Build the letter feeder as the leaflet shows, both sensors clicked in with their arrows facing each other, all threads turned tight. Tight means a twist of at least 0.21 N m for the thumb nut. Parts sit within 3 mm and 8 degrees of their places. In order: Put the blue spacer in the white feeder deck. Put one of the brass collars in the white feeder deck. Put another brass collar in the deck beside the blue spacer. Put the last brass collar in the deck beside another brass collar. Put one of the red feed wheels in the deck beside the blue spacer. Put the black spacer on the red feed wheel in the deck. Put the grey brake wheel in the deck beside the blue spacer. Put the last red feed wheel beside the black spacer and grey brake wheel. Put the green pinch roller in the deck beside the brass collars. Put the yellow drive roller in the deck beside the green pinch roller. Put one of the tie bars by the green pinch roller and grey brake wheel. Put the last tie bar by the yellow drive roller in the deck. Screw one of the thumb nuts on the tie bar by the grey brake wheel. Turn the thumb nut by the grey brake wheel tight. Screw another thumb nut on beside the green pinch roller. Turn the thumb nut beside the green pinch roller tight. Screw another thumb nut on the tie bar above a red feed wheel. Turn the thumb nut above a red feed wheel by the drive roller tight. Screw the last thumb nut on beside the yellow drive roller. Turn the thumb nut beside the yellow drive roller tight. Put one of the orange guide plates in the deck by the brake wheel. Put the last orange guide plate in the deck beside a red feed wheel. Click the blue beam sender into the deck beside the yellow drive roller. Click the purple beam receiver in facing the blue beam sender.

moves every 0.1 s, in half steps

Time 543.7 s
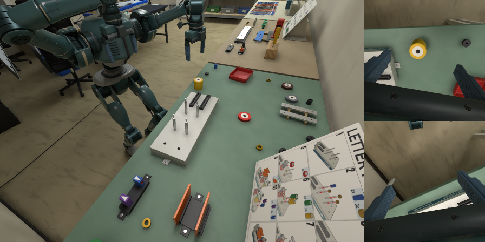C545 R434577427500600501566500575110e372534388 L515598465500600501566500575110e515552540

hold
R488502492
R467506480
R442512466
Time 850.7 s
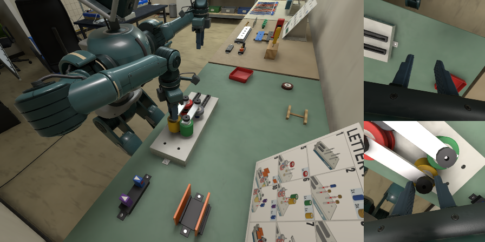C545 R487610366499600500537501407035e441551308 L520583460500600500536500593037e521560528

R500500500502378501500e504518495
R500500500500378500500
R500500500501378498500
R500500500502378501500
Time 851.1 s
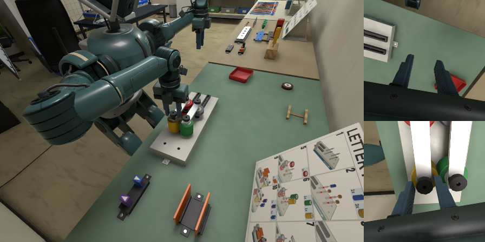C545 R487610366499600500598501481035e442555307 L520583460500600500536500593037e521560528

R500500500502378501500e503514497
R502500501500378500500
R499500502501378498500
R499502502502378501500
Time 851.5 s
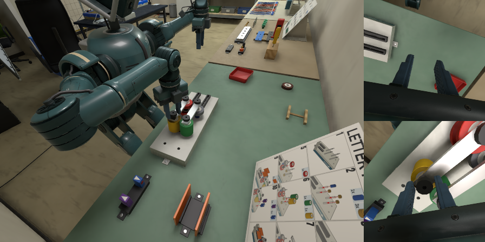C545 R487610366499600500577501564035e443559306 L520583460500600500536500593037e521560528

R500500500502378501500e503512499
R500500500500378500500
R500500500501378498500
R500500500502378501500
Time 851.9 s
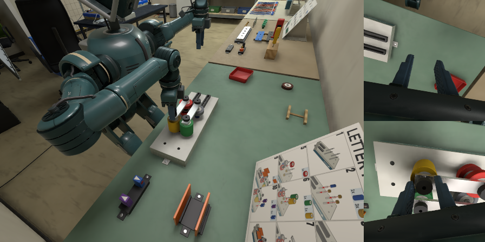C545 R487610366499600501499499600035e444562306 L520583460500600500536500593037e521560528

R500500500502376501500e504514499
R500500500500386500500
R500500500500426500500
R500500500
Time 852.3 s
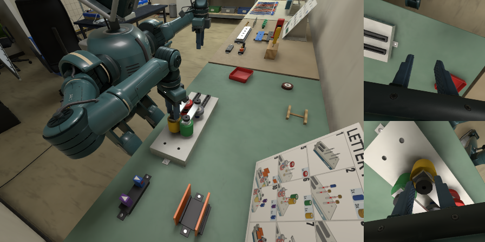C545 R487610366498600500439499580035e445565306 L520583460500600500536500593037e521560528

hold
hold
R500500500500500500485
hold
hold
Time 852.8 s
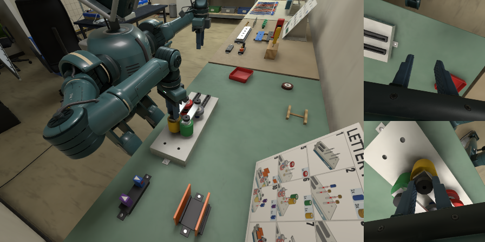C545 R487610366498600500438499578027e445565306 L520583460500600500536500593037e521560528

hold
R500500500500526500500
R500500500500574500500
R500500500500608500504e492482499
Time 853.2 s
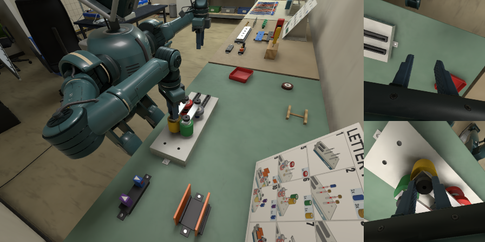C545 R487610366498600501457499590027e445565305 L520583460500600500536500593037e521560528

R500500500500620500500
R500500500500624500500
R498500499500622500500e492484499
R498500499500622500500
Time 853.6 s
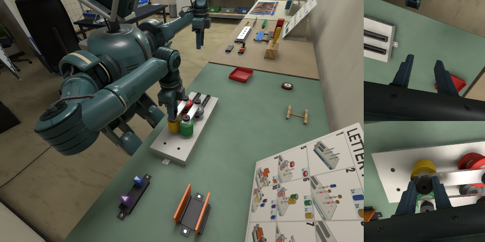C545 R487610366499600501542499591027e443561306 L520583460500600500536500593037e521560528

R498500499500624500500
R498500499500622500500e495484503
R498500499500622500500
R498500499500620500500e494478504
